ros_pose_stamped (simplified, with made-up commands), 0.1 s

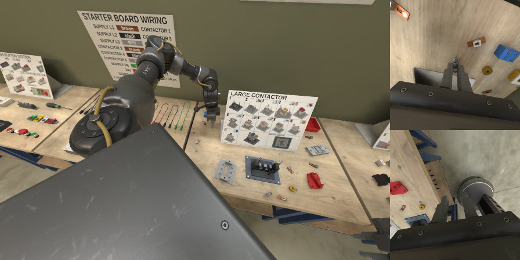R 461 -269 150, 0 0 -100, -81 -59 0, 30. L 522 408 48, 10 -11 -99, 73 68 0, 12. Base. Head 51 51. Camera 98 59 652, 39 48 -78, 78 -63 0
right_pose: {position: {x: 0.4605, y: -0.2694, z: 0.1499}, orientation: {x: 0.891, y: -0.454, z: -0.002, w: 0.000}}
right_gripper: {position: 0.0298}
left_pose: {position: {x: 0.5216, y: 0.4078, z: 0.0480}, orientation: {x: 0.399, y: 0.914, z: -0.030, w: 0.070}}
left_gripper: {position: 0.0116}
base: {forward: 0.0000, left: 0.0000, turn_left: 0.000}
head: {pan: 0.890, tilt: 0.897}

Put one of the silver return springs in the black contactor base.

right_pose: {position: {x: 0.4602, y: -0.2696, z: 0.1500}, orientation: {x: 0.891, y: -0.454, z: -0.002, w: 0.000}}
left_pose: {position: {x: 0.5166, y: 0.4018, z: 0.0738}, orientation: {x: 0.415, y: 0.906, z: -0.029, w: 0.079}}
left_gripper: {position: 0.0085}
